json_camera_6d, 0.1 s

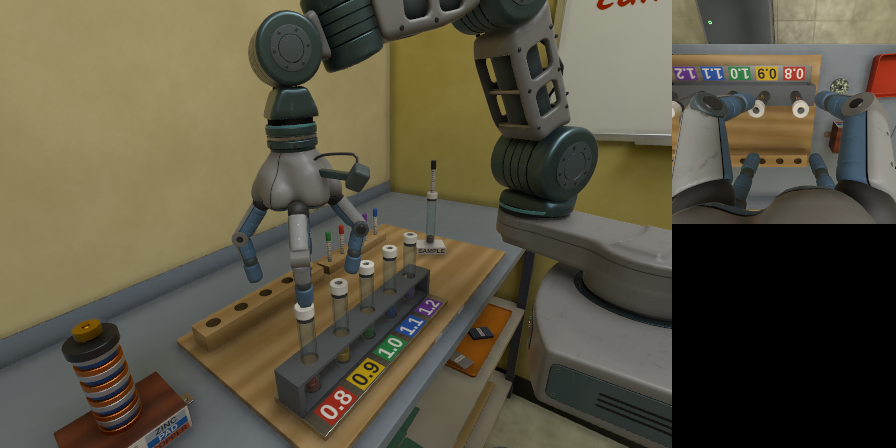R -42 58 461, 6 93 36, -100 8 -5, 111, tips 0 -63 158, 65 0 158, 0 67 158, -65 0 158. Base. Camera 424, -6 -93 -36
{"arm": {"position": [-0.042, 0.058, 0.461], "rotation": [0.080, 0.356, -0.931, -0.995, 0.080, -0.055], "gripper": 0.111, "thumb": [0.000, -0.063, 0.158], "index": [0.065, 0.000, 0.158], "middle": [0.000, 0.067, 0.158], "ring": [-0.065, 0.000, 0.158]}, "base": [0.000, 0.000, 0.000]}

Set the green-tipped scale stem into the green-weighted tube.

{"arm": {"position": [-0.042, 0.039, 0.488], "rotation": [0.080, 0.357, -0.931, -0.995, 0.082, -0.055], "gripper": 0.092, "thumb": [0.000, -0.052, 0.158], "index": [0.054, 0.000, 0.158], "middle": [0.000, 0.057, 0.158], "ring": [-0.054, 0.000, 0.158]}, "base": [0.000, 0.000, 0.000]}
